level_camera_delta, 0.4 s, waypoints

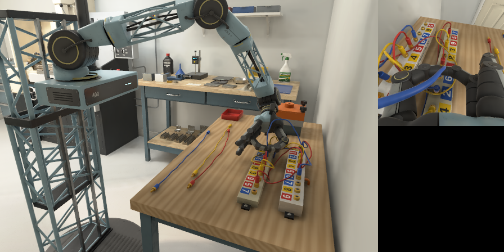R 285 405 841, -23 49 -84, -97 -2 25, 0, tips 0 -11 156, 30 103 173, 0 6 157, -30 100 173. Base. Camera 1350, 0 35 94, 100 0 0

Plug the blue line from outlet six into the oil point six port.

R499520501501500502500t500516490i500505497m500475484r500495502 B500500500
